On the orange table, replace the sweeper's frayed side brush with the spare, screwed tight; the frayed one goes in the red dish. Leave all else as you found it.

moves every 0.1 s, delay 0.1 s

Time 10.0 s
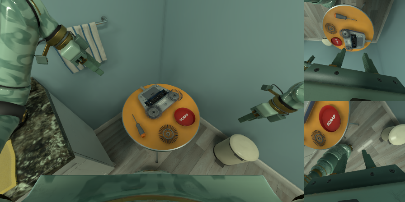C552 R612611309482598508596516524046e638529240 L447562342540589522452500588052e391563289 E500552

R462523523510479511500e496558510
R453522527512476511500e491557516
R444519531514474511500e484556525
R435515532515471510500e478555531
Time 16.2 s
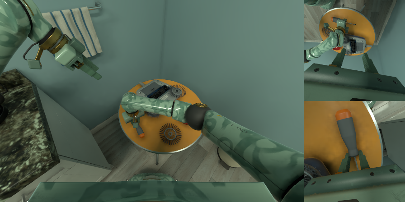C552 R475647323500600500413500450026e541578296 L447562335540589521452500588052e381551280 E500552

R500475500
R501460500
R502452500499501501500
R506457501497508504500
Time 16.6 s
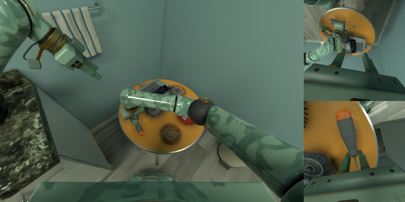C552 R476636323499600500413500450026e543574298 L447562335540589521452501588052e381551280 E500552

R511468502493517509500 L502499499
R517470503488526513500 L511500497
R521466504484532516500 L522500495
R523464505481534516500 L534500492
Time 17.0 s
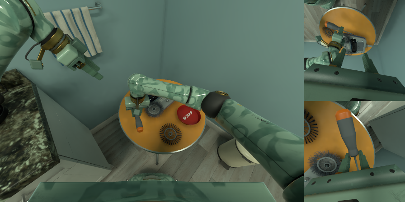C552 R480621324484598491404482477026e555570303 L450562335540589521452501588052e381551281 E500552

R523466505478534515500 L541500490501500500500
R523467505475533513500 L544501489
R523469505473531512500 L544501489
R523470505471529511500 L544501489
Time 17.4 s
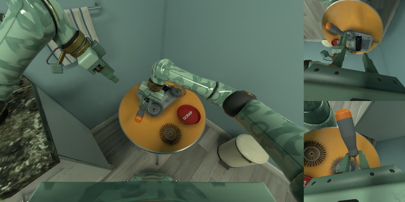C552 R490607326456587476412465532026e573569302 L466563331540589522452500588052e388551288 E500552

R523472505469528510500 L545500489
R523473505467526509500 L544500489
R522475505467523508500 L543500490
R520480505470518506500 L537501491
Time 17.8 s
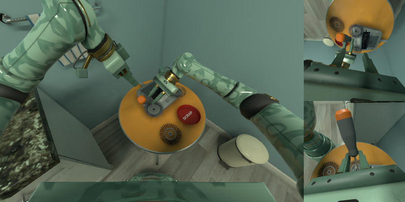C552 R499596328433565464439479576026e587568299 L484563327540589522452500588052e400550297 E500552

R516485504476513505500 L528500493
R508492501486507503500 L515500495
R502497500 L505499497
R499499499
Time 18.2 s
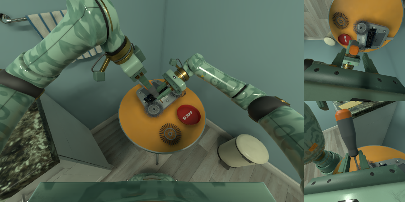C552 R504591330423550459453500588026e592568296 L494563324540589522452500588052e409548302 E500552

hold
hold
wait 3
R500499499
hold
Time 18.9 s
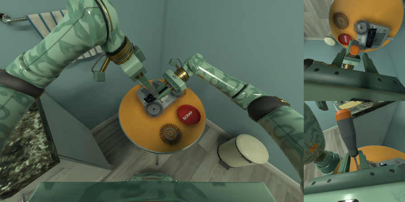C552 R504591330424550459453500588026e592568296 L494563324540589522453500588052e409548302 E500552

R500499499
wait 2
R500499499 L500506499
L502514498e504514499
L507525501
L513533505500500500497
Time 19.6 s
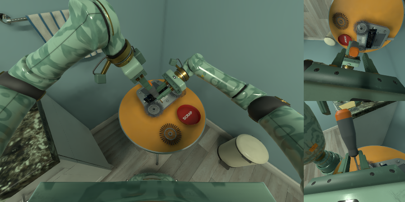C552 R504591329424550459453500588026e593568296 L494565324540589522452500588052e409551302 E500552

L516537508500500501497
L516535507
L512527506501500500500
L509518504
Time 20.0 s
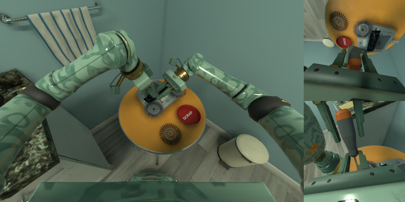C552 R504591329424550459453500588026e593568296 L500580327539589521453500588049e415562301 E500552

L504509502
hold
L500501499
hold
hold
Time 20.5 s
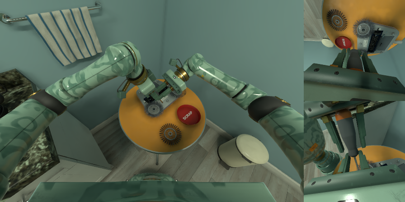C552 R504591329424551459453500588026e593568296 L503585328540589522452499588049e416566300 E500552

L501502500
L502504500
R500499499500500500500 L500499499
hold
hold
